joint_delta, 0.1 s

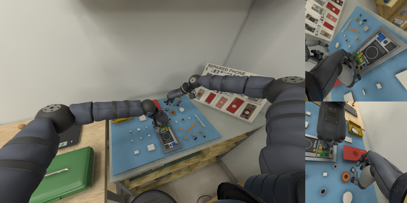R joints 100 55 -118 86 128 -43 -54, 572 -264 968, 0 0 -100, 43 90 0, 7, tips 17 31 106, 18 63 108, 6 43 74, -10 40 66, -21 39 60. L joints 83 3 -101 88 72 -51 3, 468 -145 924, 16 17 -97, -11 98 16, 3, tips 18 -34 106, 18 -59 108, 7 -44 66, -10 -41 59, -22 -41 53. Torso joints 741. Base. Camera 131 -20 1458, 71 -18 -68, -24 -97 0

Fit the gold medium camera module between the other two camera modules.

R500500500500500500500499t500500500i500500500m500500500r500500500l500500500 L498501499501494501508497t500497498i501503498m500500500r500500501l501500500 B500500500
